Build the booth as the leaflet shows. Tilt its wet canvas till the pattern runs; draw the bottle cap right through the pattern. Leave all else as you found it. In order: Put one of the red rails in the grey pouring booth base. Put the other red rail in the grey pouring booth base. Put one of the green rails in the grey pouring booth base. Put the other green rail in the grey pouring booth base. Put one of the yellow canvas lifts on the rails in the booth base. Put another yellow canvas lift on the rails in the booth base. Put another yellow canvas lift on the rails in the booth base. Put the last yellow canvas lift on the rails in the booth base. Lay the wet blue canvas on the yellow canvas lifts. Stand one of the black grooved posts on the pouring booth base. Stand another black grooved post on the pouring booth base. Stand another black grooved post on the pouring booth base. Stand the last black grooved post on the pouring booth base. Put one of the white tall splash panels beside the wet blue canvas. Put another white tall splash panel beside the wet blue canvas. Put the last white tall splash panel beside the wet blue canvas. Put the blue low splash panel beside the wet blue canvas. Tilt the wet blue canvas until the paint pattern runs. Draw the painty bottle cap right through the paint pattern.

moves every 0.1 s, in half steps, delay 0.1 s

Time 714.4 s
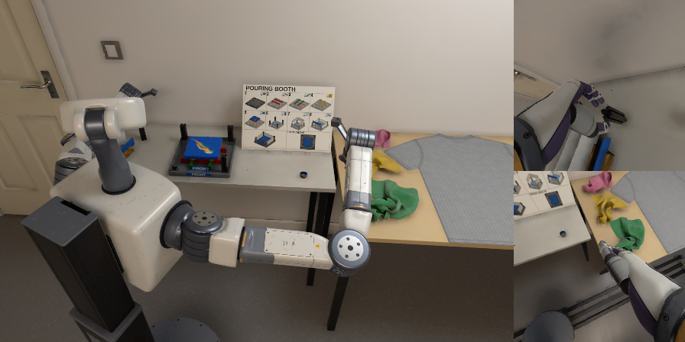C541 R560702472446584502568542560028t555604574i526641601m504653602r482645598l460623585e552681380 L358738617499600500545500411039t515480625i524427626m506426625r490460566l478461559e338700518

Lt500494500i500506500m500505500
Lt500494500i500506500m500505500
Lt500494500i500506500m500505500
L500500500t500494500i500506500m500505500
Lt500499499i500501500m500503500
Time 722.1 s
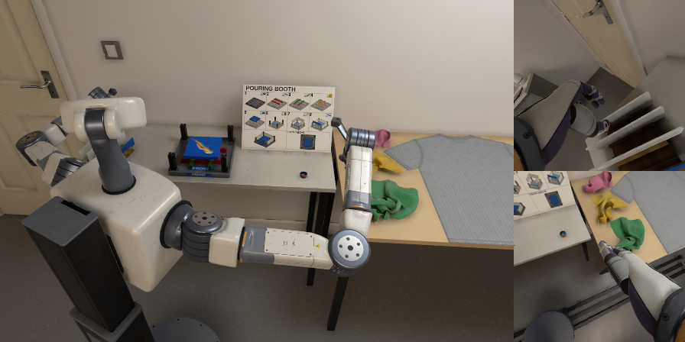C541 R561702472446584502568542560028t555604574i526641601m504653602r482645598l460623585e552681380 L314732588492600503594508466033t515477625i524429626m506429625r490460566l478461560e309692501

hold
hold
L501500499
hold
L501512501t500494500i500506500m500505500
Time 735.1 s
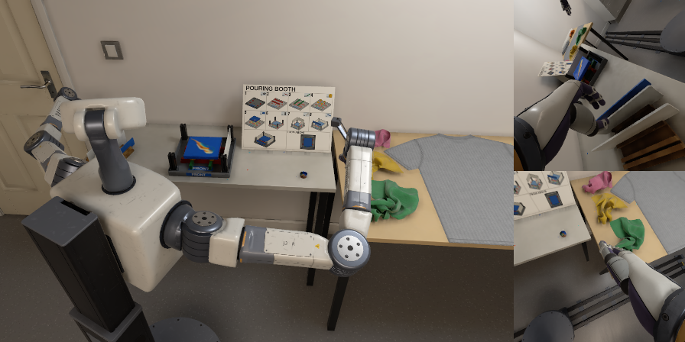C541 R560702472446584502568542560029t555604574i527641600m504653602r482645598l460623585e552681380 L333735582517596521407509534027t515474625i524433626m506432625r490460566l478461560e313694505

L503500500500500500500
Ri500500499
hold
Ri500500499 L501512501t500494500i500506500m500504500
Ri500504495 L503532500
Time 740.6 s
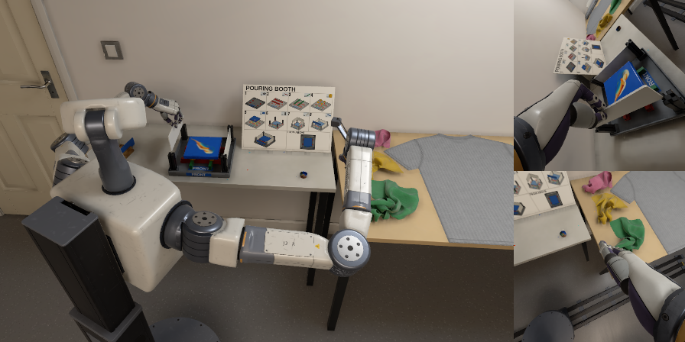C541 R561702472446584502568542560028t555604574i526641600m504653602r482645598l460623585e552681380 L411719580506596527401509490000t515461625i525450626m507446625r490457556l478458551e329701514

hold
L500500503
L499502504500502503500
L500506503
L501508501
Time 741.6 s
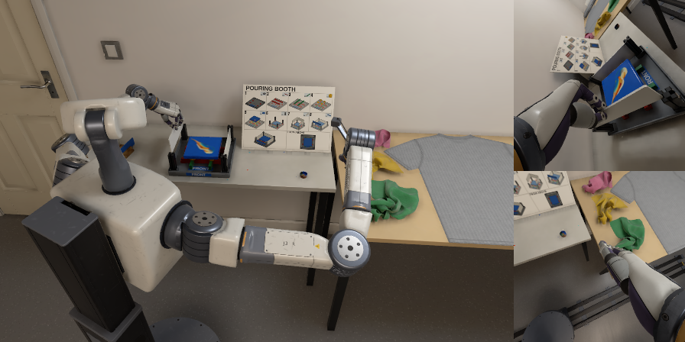C541 R561702472446584502568542560028t555604574i526641600m504653602r482645598l460623585e552681380 L411723581505596527401508491000t515461625i525450626m507446625r490457556l478458551e330702514

hold
hold
hold
L500522500t505479491i496507497m499509495
L500546500501500501500
L499560499
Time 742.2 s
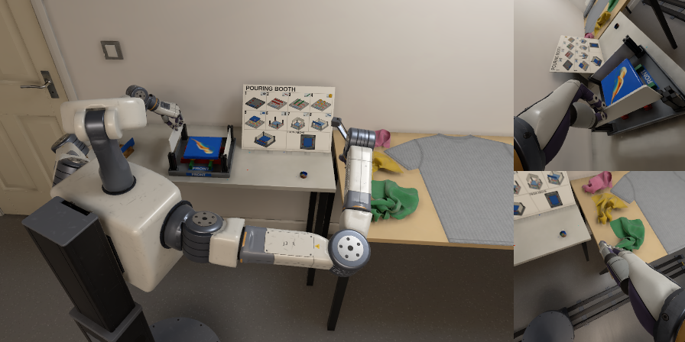C541 R561702472446584502568542560029t555604574i526641600m504653602r482645598l460623585e552681380 L411725581505596527401508491000t515461625i525450626m507446625r490457556l478458551e329703513

L499556499
L499552499e494510492
L500544500
L500532500
L500522500
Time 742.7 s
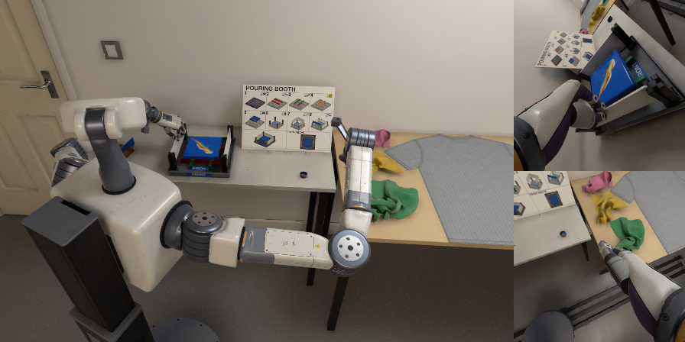C541 R561702472446584502568542560029t555604574i526641600m504653602r482645598l460623585e552681380 L411738581504596528401507491000t515461625i523450626m507446624r490457556l478458551e328707511

L500510500
Ri500500499
hold
Ri500500499
Ri501504495
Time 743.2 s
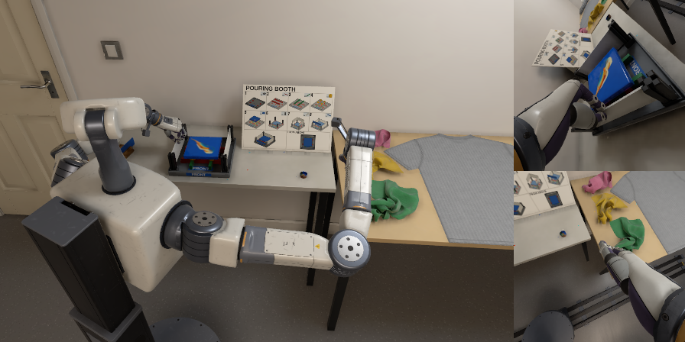C541 R561702472446584502568542560028t555604574i526639602m504653602r482645598l460623585e552681380 L411741581505596528401507491000t515461625i523450626m507446624r490457556l478458551e328708510

Lt503489497i500503499m499504498
L500502500t500499500i500499500m500501500
L500500500t500502500i500498501m500498500
Lt500503500i500495501m501495500
L496480502500498500500t501509499i500487500m500489500r500501502l500501501
L492446500500494497500t501514499i500479499m500487501r500503504l501503503
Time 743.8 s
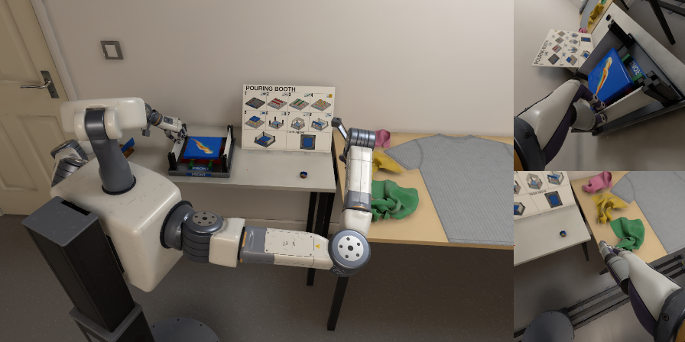C541 R561702472446584502568542560028t555604574i527640601m504653602r482645598l460623585e552681380 L411741581504596527401507491004t514465625i523448626m507443624r490457556l478458551e328708511

L477434501500482494500t501509499i500485498m499492500r500501505l501502505
L459456500498464490500t500503499i500493499m499496500r500501503
L443480502498452487500t500499500r500499504l500500502
L438494502500448486500l500500502
L438500502501448484500r500500503
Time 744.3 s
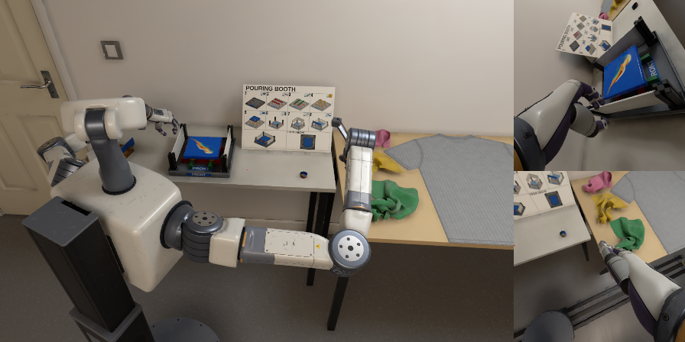C541 R561702472446584502568542560028t555604574i527640601m504653602r482645598l460623585e552681380 L401730581504596528408514464027t515474624i523432625m506432625r490459562l478461556e320703507

L441500502500448486500l500500502
L441500502498448484500r500500502
L441500502498448484500r500501501l501500502
L439500501500448486500r500501501
L441500502500446486500r500501501
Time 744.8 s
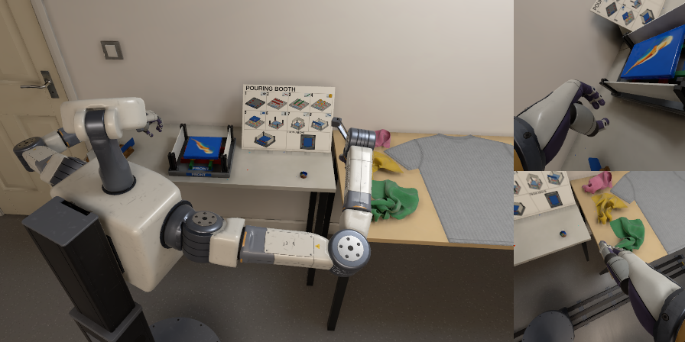C541 R561702472446584502568542560028t555604574i527641601m504653602r482645598l460623585e552681380 L385730582503596529437525427027t515474624i523432625m506432625r490459565l479461559e307696497

L439500503498446484500
L441500502498448484500
L441500502500448486500
L439500503500446486500
L439500503500446486500
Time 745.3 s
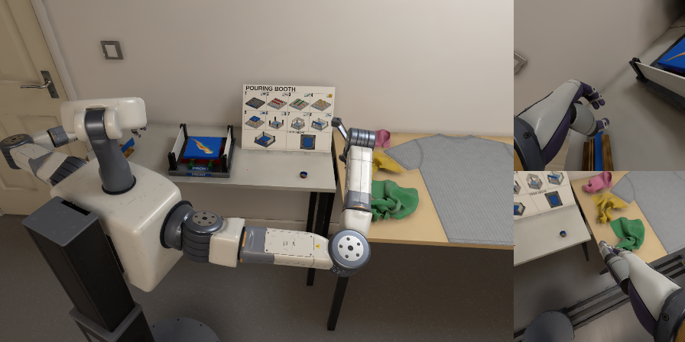C541 R561702472446584502568542560028t555604574i527641601m504653602r482645598l460623585e552681380 L370730583502595530481530406027t515474624i523432625m506432625r490460566l479461559e300688492

L438500502498448484500
L439500501498448484500
L441500502500448486500
L441500502500446486500
L439500503500446486500
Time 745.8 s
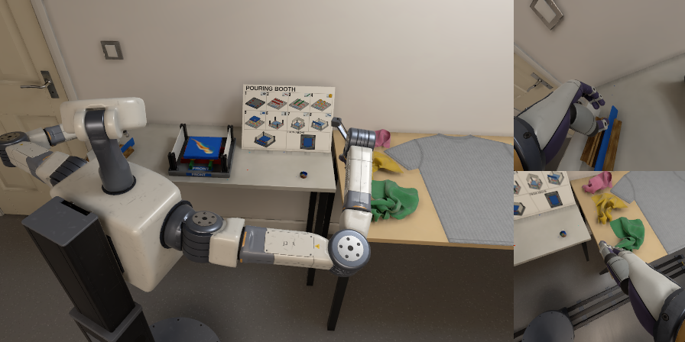C541 R561702472446584502568542560028t555604574i527641601m504653602r482645598l460623585e552681380 L354730584501595530529528409027t515474624i523432625m506432625r490460566l479461559e299685490

L438500502500448486500
L439500503500448486500
L439500503497448486500e507518507
L441502502498448484500
L439500501500448486500
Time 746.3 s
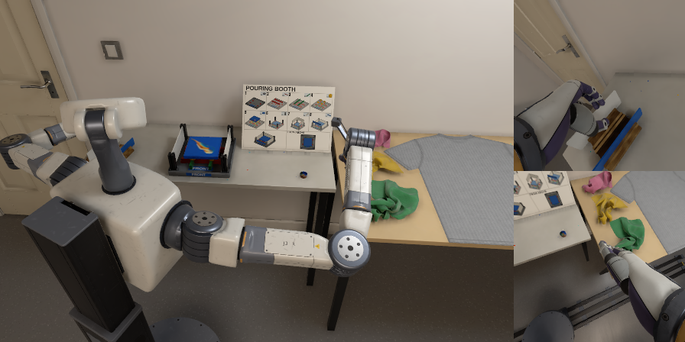C541 R561702472446584502568542560028t555604574i527641601m504653602r482645598l460623585e552681380 L337730585500596529572520433027t515474624i523432625m506432625r490460566l479461559e300688491

L441502502498448487500
L445508503498452487500
L456526503498462490500
L469528501500474494500
hold
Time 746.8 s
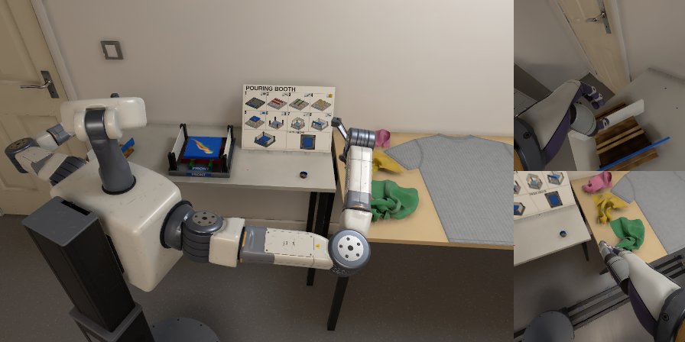C541 R561702472446584502568542560028t555604574i527641601m504653602r482645598l460623585e552681380 L324733585499596527594510467027t515474624i523432625m506432625r490460566l479461559e303694493

L497504500
hold
hold
L499522501500498500500t500495500i500504500m500504500
L499544501
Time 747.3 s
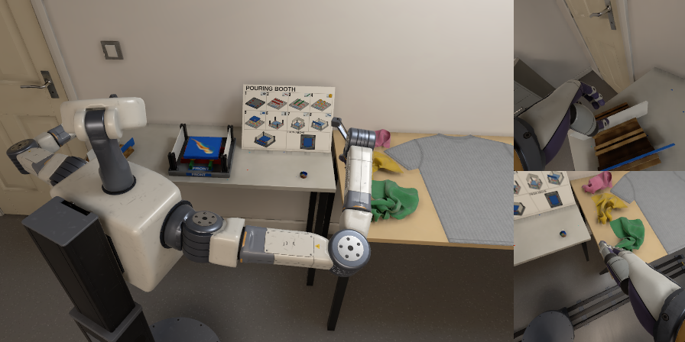C541 R561702472446584502568542560028t555604574i527641600m504653602r482645598l460623585e552681380 L323735585499596528595510470027t515474624i523432625m506432625r490460566l479461559e303695493

L499554501i500504500m500504500
L499544501t500496500i500504500m500504500
L500526500t500496500i500504500m500504500
Lt500496500i500504500m500504500
Lt500496500i500504500m500504500
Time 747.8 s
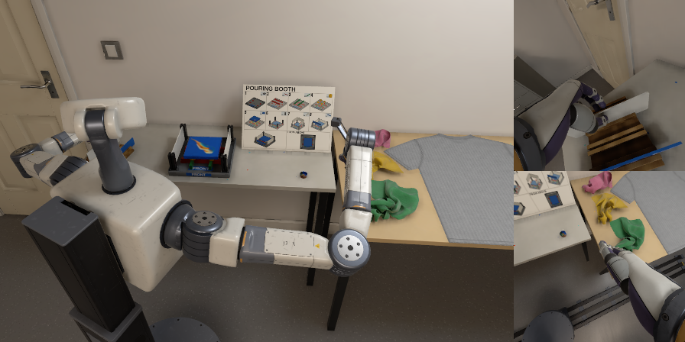C541 R561702472446584502568542560028t555604574i527641600m504653602r482645598l460623585e552681380 L322745585499596528595510471013t515467624i523439625m506439625r490460566l479461559e304699493

Lt500496500i500504500m500504500
L500500500t500496500i500505500m500504500
Lt500496500i500505500m500504500
Lt500496500i500505500m500504500
Lt500501500m500504500
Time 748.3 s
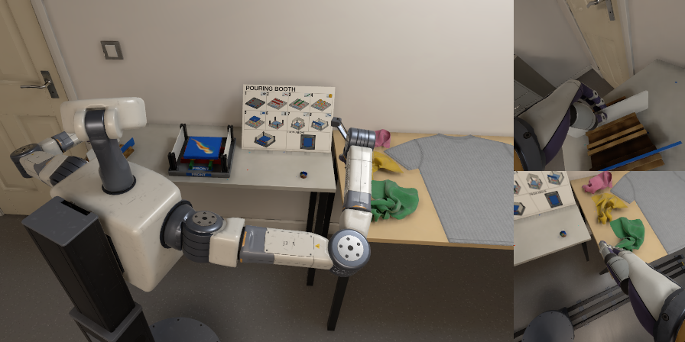C541 R561702472446584502568542560028t555604574i527641600m504653602r482645598l460623585e552681380 L323745585499596528595510471002t515462625i523445626m506445625r490460566l479461559e304699493

Lt500496498i500502499m500501499
Lt501489496i499504498m500503498r500500498l500500499
Lt502482493i499506497m500505497r500500497l500500497
Lt502482494i498508497m499506497
Lm499507497r500500497l501500497
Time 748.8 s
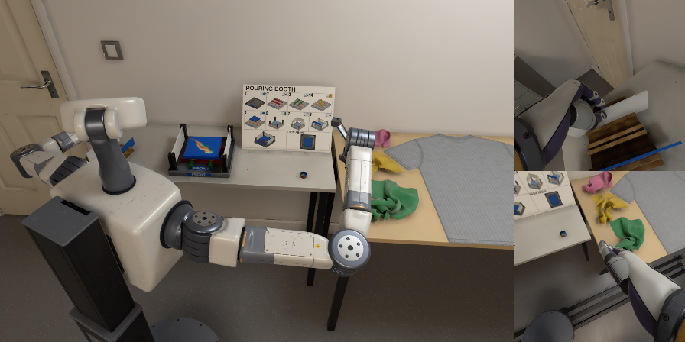C541 R561702472446584502568542560028t555604574i527641600m504653602r482645598l460623585e552681380 L323745585499596528595510471000t515460624i524446625m507446625r490460564l479461557e304699493

L500480500r500500497l501499498
L500444500m500507496l501499498
L504412501i498509496r500500497l500500498
L513398501500504500500e499472510
L534404507500512500500r500499497l500500498e509480520
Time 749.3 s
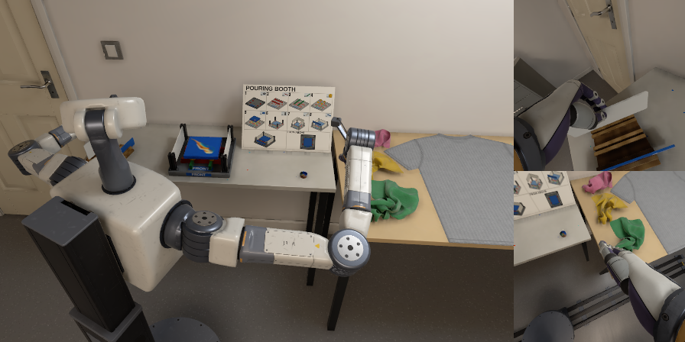C541 R560702472446584502568542560028t555604574i527641600m504653602r482645598l460623585e552681380 L323732586499596528595510471000t515460624i524447625m507446625r490460560l479460554e304696494

L561424514500520500500e524502528
L587452518500528500500
L600478519500532500500i498508497r499499499l500499499
L607492520500536500500
L608496522500536500500
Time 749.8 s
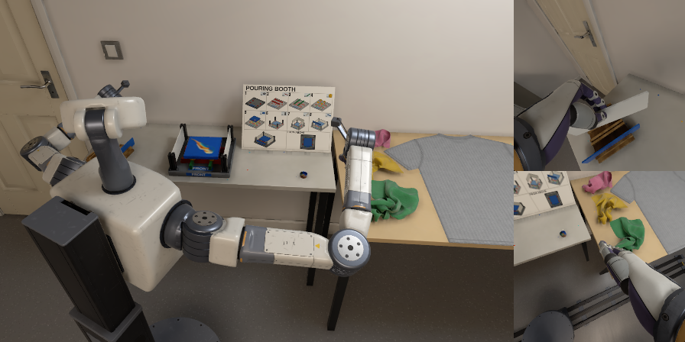C541 R561702472446584502568542560029t555604574i527641600m504653602r482645598l460623585e552681380 L343718589505596527587510451000t515460624i524446625m507446625r490459557l479460552e310698501

L605496522500536500500r500499499l500499499
L607498523500534500500
Ri500500499 L604498523500534500500
L605498522500536500500
Ri500500499 L605496522501536499500
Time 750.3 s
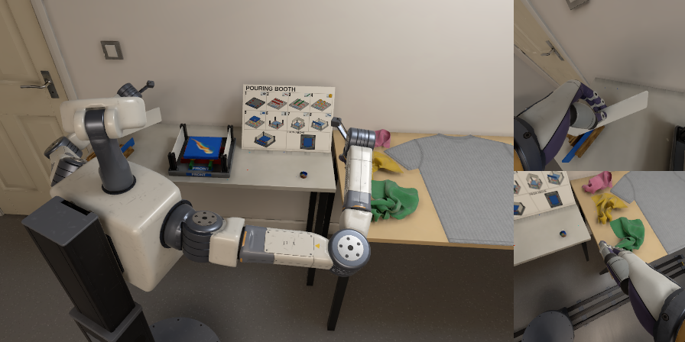C541 R561702472446584502568542560028t555604574i526640601m504653602r482645598l460623585e552681380 L371717595513596524567510426000t515460624i524446625m507446625r490458556l478458551e324704509

Ri500504495 L605496522501534499500e555504529
L608496522501534499500e558500529
L605498522500534500500
L605498522500536500500
L607496523501536499500
